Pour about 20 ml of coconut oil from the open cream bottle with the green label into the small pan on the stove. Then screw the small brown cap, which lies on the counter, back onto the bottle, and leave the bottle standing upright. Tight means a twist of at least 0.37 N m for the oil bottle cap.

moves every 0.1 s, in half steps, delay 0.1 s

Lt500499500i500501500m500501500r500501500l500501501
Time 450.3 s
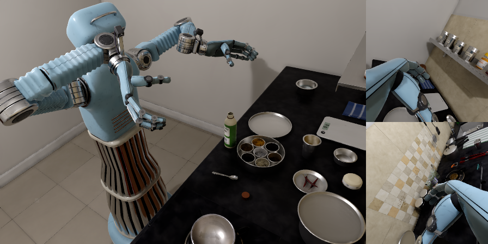C537 R475596403597526498488539409108t516523626i525655627m507655627r489656622l472656603e381582393 L548623511551542425418496442108t516477626i525345627m507345627r489344622l472344603e490615595

L501508502500502500500t500492502i500511500m500510500r500510500l500507503e490486506
L501520502502506499500t500491502e478478517
L501534502502512499500t500494502i500505500m500505500r500505500l500503501e470488524
L504548503502516499500i500502500m500502500r500502500l500501500e469508527
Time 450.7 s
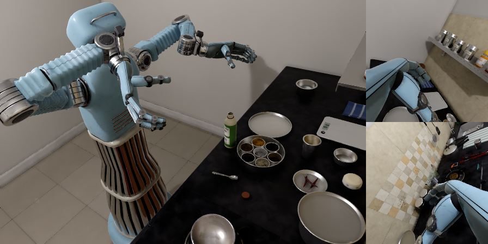C537 R475596403597526498488539409108t516523626i525655627m507655627r489656622l472656603e382582393 L548626511549542424416497445099t516470628i525355627m506354627r489353622l472351607e488612597

L505554504503516496500t500498499m500501500l500501500e473532529
L506568506504520495500t500497500i500501500m500501500e469562534
L507586505504526495500t500494501i500503501m500502500r500501500e458590540
L507596508504528495500t500498498i500500499m500501500e445608538
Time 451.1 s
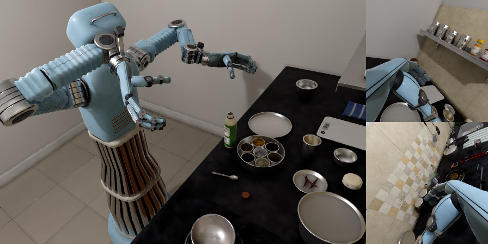C537 R475596403597526498488539409108t516523626i525655627m507655627r489656622l472656603e382582393 L549640511538543418409501458097t516468628i525355627m506354627r489354622l472352606e481619604

L500600509504530495500i500499500
L487598510505530497500i500499499
L476596511505530497500
L469592510504530495500e436548517
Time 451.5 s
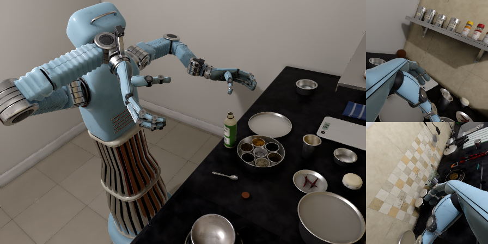C537 R475596403597526498488539409108t516523626i525655627m507655627r489656622l472656603e382582393 L547662513520546413402505480095t516467626i525355627m506355627r489354622l472352606e469639611

L463592512504528495500e440546511
L463588512505526497500
L465582511503526498500
L472566507503520498500
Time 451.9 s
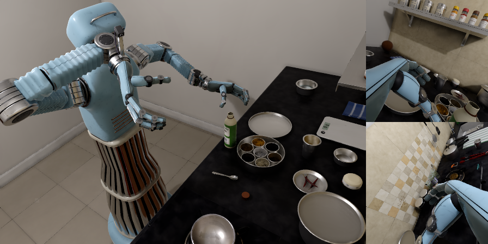C537 R475596403597526498488539409108t516523626i525655627m507655627r489656622l472656603e382582393 L539682515503549413400509502094t516466626i525356627m506355627r489354622l472352606e455649613

L481544504502514499500
L490522503502508499500
hold
hold
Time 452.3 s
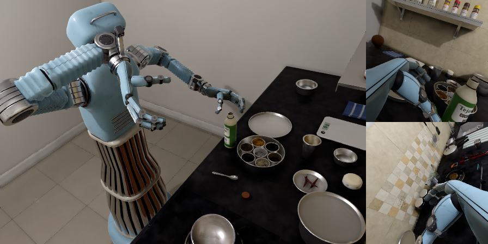C537 R475596403597526498488539409108t516523626i525655627m507655627r489656622l472656603e382582393 L535690517495550413401510512094t516466626i525356627m506355627r489354622l472352606e450655613

L501500497t500499500i500502500m500501500r500501500l500501500
L499504489t500495501i500506501m500505500r500505500l500505500
L496508477
L494516460t500495500i500506500m500505500r500505500l500504500
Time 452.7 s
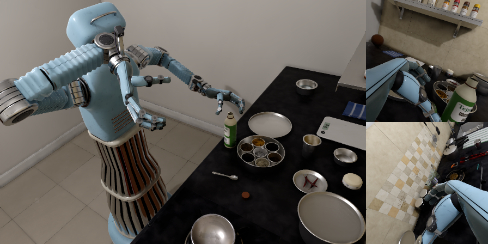C537 R475596403597526498488539409108t516523626i525655627m507655627r489656622l472656603e382582393 L535691515495550413401510512089t516464627i525359627m506358627r489357622l472356607e450656612

L491524443t500495500i500505500m500505500r500505500l500504499
L491524434t500495500i500505500m500505500r500505500l500504500
L491522431501498502500t500495500i500505500m500505500r500505500l500504500e534536467
L491516434t500495500i500505500m500505500r500505500l500505500e536532466
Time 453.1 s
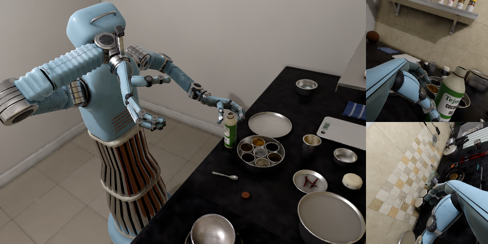C537 R475596403597526498488539409108t516523626i525655627m507655627r489656622l472656603e382582393 L533696502495550413401510511075t517457628i525366627m506364627r489363622l472361606e454664607

L492510440500500500500t500495500i500505500m500505500r500505500e530530467
L494506448t499495500i500505500m500505500r500505500l500504500
L494504457t499495500i500505500m500505500r500505500l500505500
L494504469t500495500i500505500m500505500r500505500
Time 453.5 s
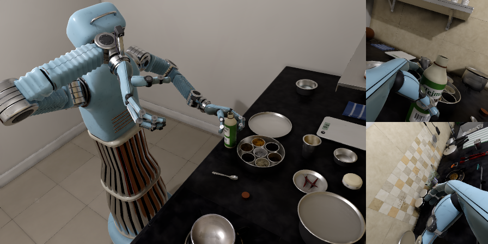C537 R475596403597526498488539409108t516523626i525655627m507655627r489656622l472656603e382582393 L532698489496550413401510511063t516450628i525372627m506370627r489369622l472366606e461671599

L496502481t500495500i500505500m500505500r500505500l500505500
L500500491t500495500i500505500m500505500r500505500l500505500
Lt500501500i500505500m500505500r500505500l500505500
Lt500501500i500505500m500499500r500500501l500505500
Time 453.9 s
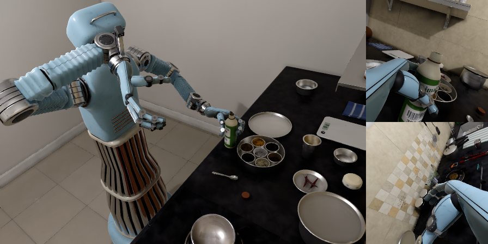C537 R475596403597526498488539409108t516523626i525655627m507655627r489656622l472656603e382582393 L531699485496550413401510511052t516446628i525378627m506375627r489374622l472373606e463674596

Li500505500m500499500r500499500l500505500
Li500505500l500505500
Lt500496500i500502500m500503500r500501500l500504500
Lt500487500i499507500m500506500r500502500
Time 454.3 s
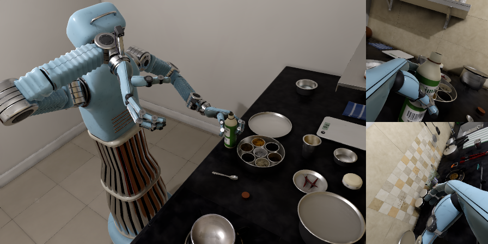C537 R475596403597526498488539409108t516523626i525655627m507655627r489656622l472656603e382582393 L531699486495550413401510511053t516448628i525382627m506375627r489374622l472379606e463674596

Lt501478498i499512498m500509499r500504500
Lt501478498i499514498r500504500
Lt501480497i499517497m500511498r500505500l500502500
Lt501482497m500512498
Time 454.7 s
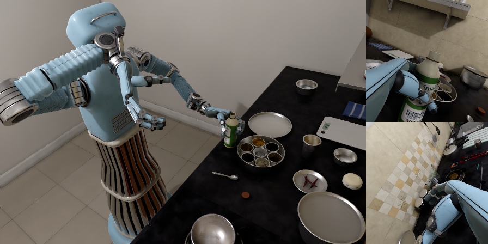C537 R475596403597526498488539409108t516523626i525655627m507655627r489656622l472656603e382582393 L531699486496550413401510511043t516439628i525382628m506377627r489374622l472380606e463674596

hold
Li498517497l501503500
hold
hold
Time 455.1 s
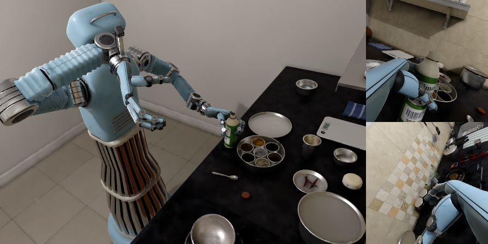C537 R475596403597526498488539409108t516523626i525655627m507655627r489656622l472656603e382582393 L531699486496550413401510511042t517438628i525383628m506377627r489374622l472380606e463674596

L498494501
L497488499
L498478497
L496470493502502499500
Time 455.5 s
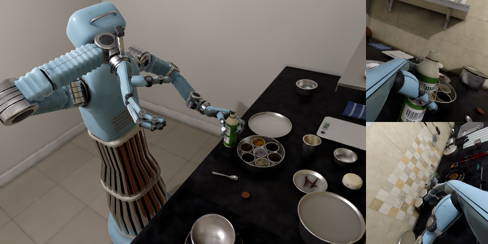C537 R475596403597526498488539409108t516523626i525655627m507655627r489656622l472656603e382582393 L531697485495550413401509511042t517438628i524383627m506377627r488374623l472380606e463673596

L494458485502506499500
L490448478503508498500e546460504
L487438468504510495500e556452498
L482432460506514494500
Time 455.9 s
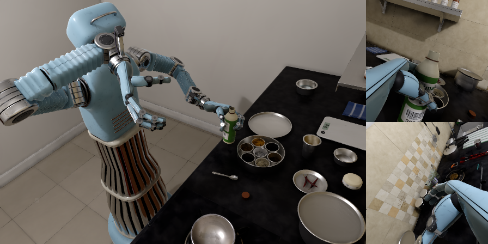C537 R475596403597526498488539409108t516523626i525655627m507655627r489656622l472656603e382582393 L529688482492552415402510515042t517438628i524383627m506377627r488374623l472380606e470667597

L478430448509520495500
L476432438509522492500
L478438428509522492500
L480446419509522492500t499483497r500505500
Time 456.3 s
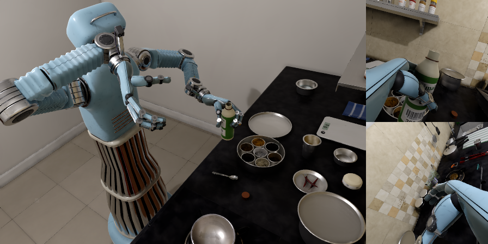C537 R475596403597526498488539409108t516523626i525655627m507655627r489656622l472656603e382582393 L524673469483557420405514530042t517438628i524383627m506377627r488374623l472380606e485655593

L483454413509522492500e571468430
L488464408509522492500
L491474402509520492500
L493482398508518493500
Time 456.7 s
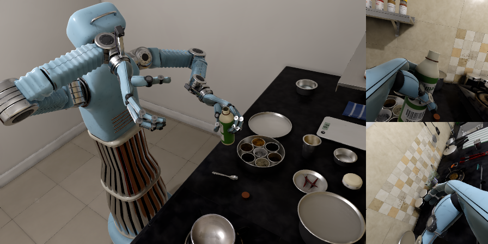C537 R475596403597526498488539409108t516523626i525655627m507655627r489656622l472656603e382582393 L520665450474564428413516546042t516438628i524383628m506377627r488374623l472380606e501649578

L496486395508518493500
L496488395508518493500e536488397
L495488393506516494500e531480396
L497490392506516494500e522482396
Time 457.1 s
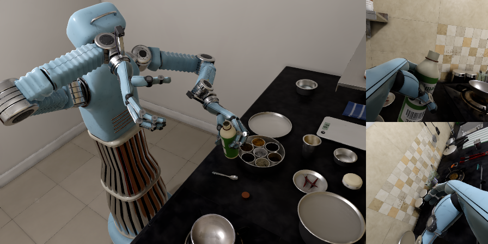C537 R475596403597526498488539409108t516523626i525655627m507655627r489656622l472656603e382582394 L519662427467570437421516559042t516438628i524383628m506377627r488374623l472380606e510648556

L497490392508516493500e515478395
L495490393508516493500e508472397
L495490393506516494500e501466396
L496490395506516494500
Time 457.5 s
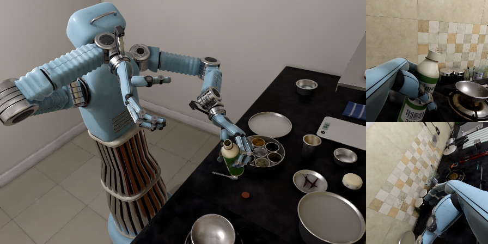C537 R475596403597526498488539409108t516523626i525655627m507655627r489656622l472656603e382582394 L518661403462575446430515570042t516438628i524383628m506377627r488374623l472380606e514642533

L494492400509514491500
L495496409510512490500
L493498422511510487500
L493502435514508483500
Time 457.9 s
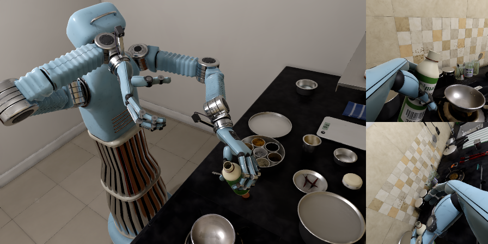C537 R475596403597526498488539409108t516523626i525655627m507655627r489656622l472656603e382582394 L517660383461581456439513578042t516438628i524383628m506377627r488374623l472380606e512632511

L492508449516506480500
L492514461517504477500
L491518475519500476500
L490520487521500472500
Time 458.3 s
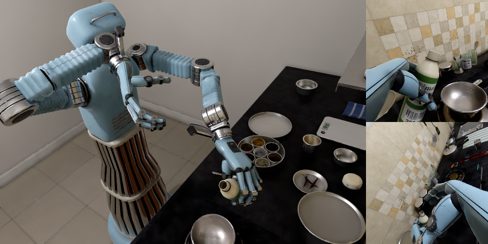C537 R475596403597526498488539409108t516523626i525655627m507655627r489656622l472656603e382582393 L516663373472591469445511583042t516438628i524383628m506377627r488374623l472380606e505626496

L492518493521500472500e478476469
L493518495519500473500
L496516497519500473500
L497514499520500475500
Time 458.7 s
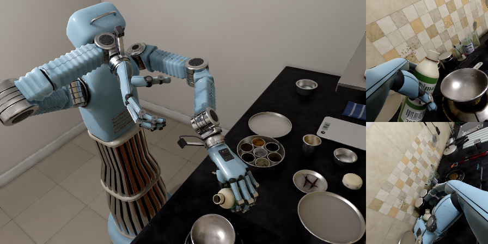C537 R475596403597526498488539409108t516523626i525655627m507655627r489656622l472656603e382582393 L515668372492598484447509585042t516438628i524383628m506377627r488374623l472380606e500622488

L498512501519500476500
L501510502517500477500
L501510502516500480500
L500508500515500482500
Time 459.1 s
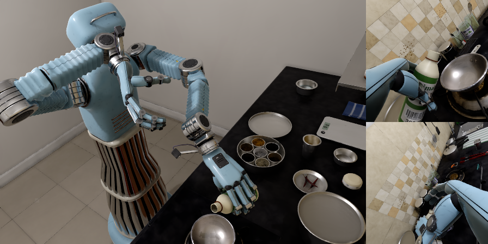C537 R475596403597526498488539409108t516523626i525655627m507655627r489656622l472656603e382582393 L516671373509600498449506586042t516438628i524383628m506377627r488374623l472380606e495620483

L501506502513500486500
L499504503508500489500
L499504503504500491500
L498502501503500494500
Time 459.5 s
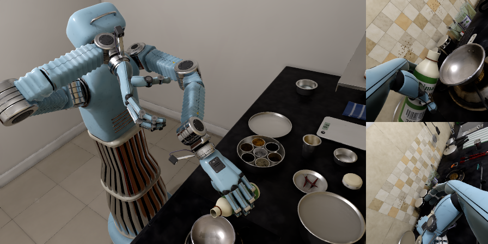C537 R475596403597526498488539409108t516523626i525655627m507655627r489656622l472656603e382582393 L516672373519598506449505586042t516438628i524383628m506377627r488374623l472380606e492619479

hold
hold
hold
hold
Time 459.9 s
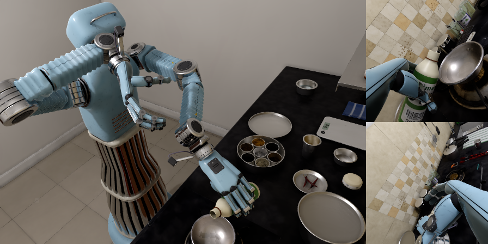C537 R475596403597526498488539409108t516523626i525655627m507655627r489656622l472656603e382582393 L516673373521598507449505586042t516438628i524383628m506377627r488374623l472380606e491619478

hold
L498498505504500495500
L499498510509500491500
L499498507509500488500
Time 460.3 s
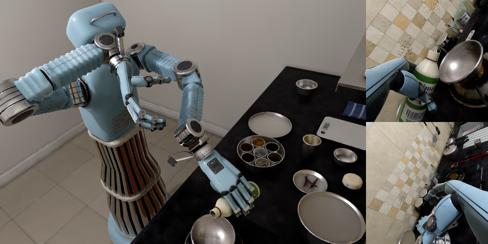C537 R475596403597526498488539409108t516523626i525655627m507655627r489656622l472656603e382582393 L516673374523597509449504586042t516438628i524383628m506377627r488374623l472380606e491619478

L499496503509500488500
L500494500511500487500t501481497r501504500
L500494500509500488500
Lt501478496i499522497m500516498
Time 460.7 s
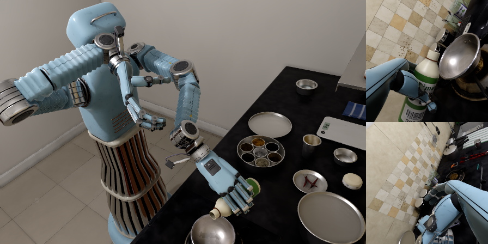C537 R475596403597526498488539409108t516523626i525655627m507655627r489656622l472656603e382582393 L517672375532593516450502586041t516438628i524383628m506377627r488374623l472380606e488618476

L499496503502500499500t501477495m500516498
hold
Lt501477494i498522496m500516497
hold
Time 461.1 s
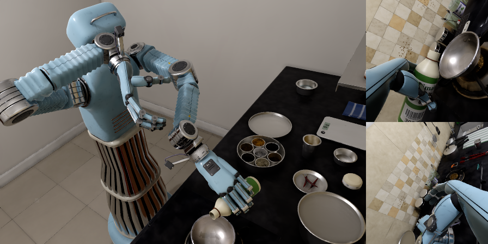C537 R475596403597526498488539409108t516523626i525655627m507655627r489656622l472656603e382582393 L517672375533593518450501586039t517437628i525384628m507379628r489374623l472380606e487617475

hold
hold
hold
L498498501503502496500
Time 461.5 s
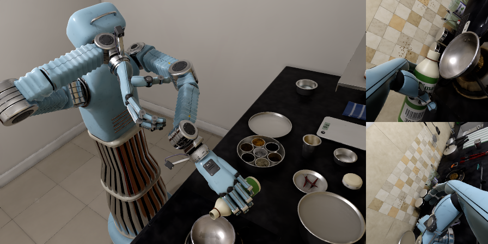C537 R475596403597526498488539409108t516523626i525655627m507655627r489656622l472656603e382582393 L517672375533593518450501586040t516438628i525384628m507379628r489374623l472380606e487618475

L498498501503502494500
hold
hold
hold
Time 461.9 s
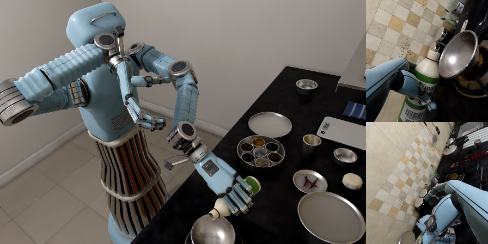C537 R475596403597526498488539409108t516523626i525655627m507655627r489656622l472656603e382582393 L517671375536592519450502587040t516438628i525384628m507379628r489374623l472380606e486617475

hold
hold
hold
hold
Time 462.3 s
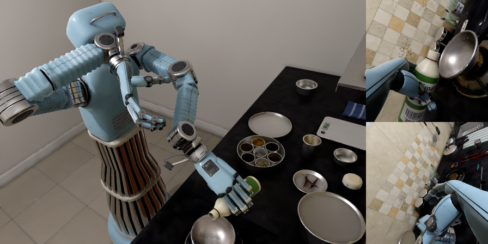C537 R475596403597526498488539409108t516523626i525655627m507655627r489656622l472656603e382582393 L517671375536592519450502587040t516438628i525384628m507379628r489374623l472380606e486617475

hold
L500496500501500497500
L500494500503500496500
hold
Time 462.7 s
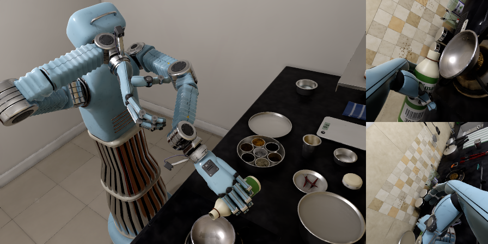C537 R475596403597526498488539409108t516523626i525655627m507655627r489656622l472656603e382582393 L517671375537591519451502587040t516438628i525384628m507379628r489374623l472380606e486617475

L498496501
hold
hold
hold
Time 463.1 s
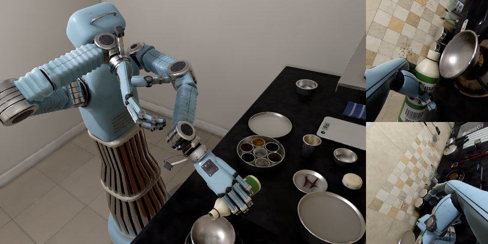C537 R475596403597526498488539409108t516523626i525655627m507655627r489656622l472656603e382582393 L517671375537591520451501587040t516438628i525384628m507379628r489374623l472380606e486617474

hold
hold
hold
hold
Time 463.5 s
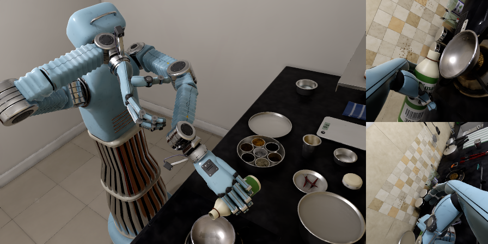C537 R475596403597526498488539409108t516523626i525655627m507655627r489656622l472656603e382582393 L517671375537591520451501587040t516438628i525384628m507379628r489374623l472380606e486617474

L500498500503498496500
L500498500503498494500
L498498501
L499496503501500497500e498490501
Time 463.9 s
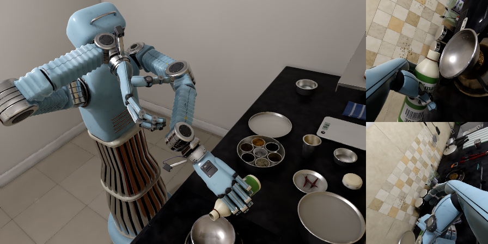C537 R475596403597526498488539409108t516523626i525655627m507655627r489656622l472656603e382582393 L517671375539589521450501586040t516438628i525384628m507379628r489374623l472380606e484617473

hold
hold
L500500500
hold
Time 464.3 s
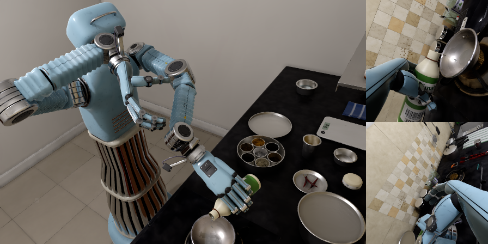C537 R475596403597526498488539409108t516523626i525655627m507655627r489656622l472656603e382582393 L517670375540589522450501586040t516438628i525384628m507379628r489374623l472380606e484616473

hold
hold
hold
hold
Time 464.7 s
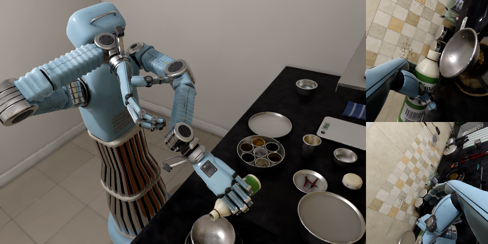C537 R475596403597526498488539409108t516523626i525655627m507655627r489656622l472656603e382582393 L517671375540589522450501586040t516438628i525384628m507379628r489374623l472380606e484616473

L501496502502502499500
L501496502503502498500
hold
L498498501502500499500
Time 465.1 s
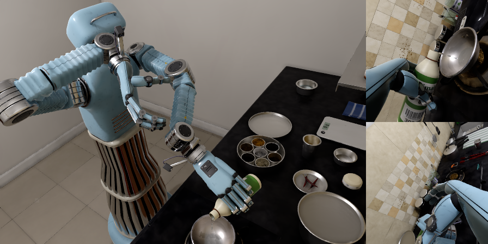C537 R475596403597526498488539409108t516523626i525655627m507655627r489656622l472656603e382582393 L518670375541589523451500587040t516438628i525384628m507379628r489374623l472380606e484616473

hold
hold
hold
hold
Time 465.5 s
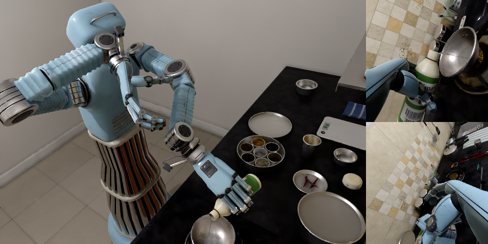C537 R475596403597526498488539409108t516523626i525655627m507655627r489656622l472656603e382582393 L518670375541588523450500587040t516438628i525384628m507379628r489374623l472380606e484616473

hold
hold
hold
L498496501
